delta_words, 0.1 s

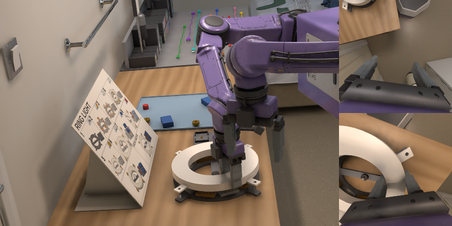R 75 820 1329, 0 100 -1, 39 -1 -92, 48. L 114 587 1053, 0 100 0, 88 0 -48, 94. Base. Camera 868, -5 41 91, 99 12 0

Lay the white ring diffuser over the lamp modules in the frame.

R down 1 away 1 tipaway 0 close 6 L right 0 B500500500
